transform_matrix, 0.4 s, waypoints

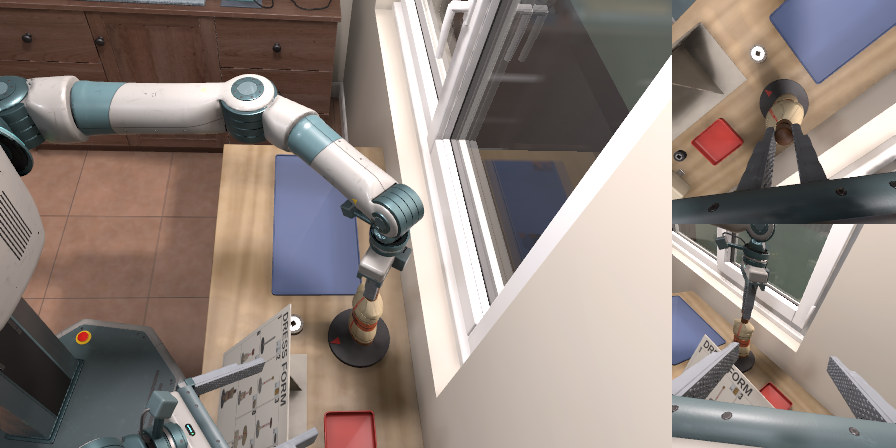R 629 -192 400, 71 56 -43, 67 -72 17, 128. L 774 96 257, 0 0 -100, 38 93 0, 24. Base. Camera 666 -423 1189, 2 58 -81, 99 9 8
right matrix: 0.213 0.667 0.714 0.629 0.408 -0.725 0.556 -0.192 0.888 0.173 -0.426 0.400; gripper: 0.128
left matrix: -0.926 0.379 0.000 0.774 0.379 0.926 -0.001 0.096 0.000 -0.001 -1.000 0.257; gripper: 0.024
base: 0.000 0.000 0.000

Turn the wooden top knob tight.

right matrix: 0.212 0.667 0.714 0.629 0.408 -0.725 0.555 -0.192 0.888 0.174 -0.426 0.400
left matrix: -0.924 0.382 0.000 0.774 0.382 0.924 -0.002 0.097 -0.001 -0.001 -1.000 0.257; gripper: 0.037
